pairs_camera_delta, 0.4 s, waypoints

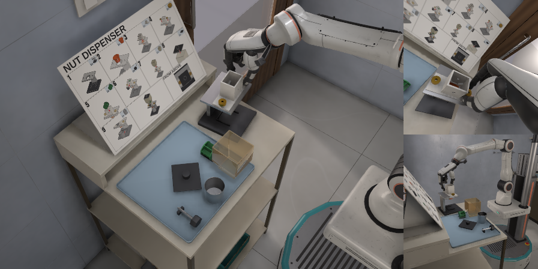R 118 -182 1342, 1 59 81, -76 -52 39, 12, tips 23 42 177, 22 88 179, 10 63 99, -14 59 88, -31 58 79. Camera 1138, 0 -59 -81

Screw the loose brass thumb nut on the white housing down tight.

position x=+0 y=+0 z=-1 grip=-10 thumb thumb_x=-20 thumb_y=+8 thumb_z=+0 index index_x=+18 index_y=-7 index_z=+0 middle middle_x=+0 middle_y=+0 middle_z=-1 ring ring_x=+0 ring_y=+0 ring_z=-1 little little_x=+1 little_y=+0 little_z=-1
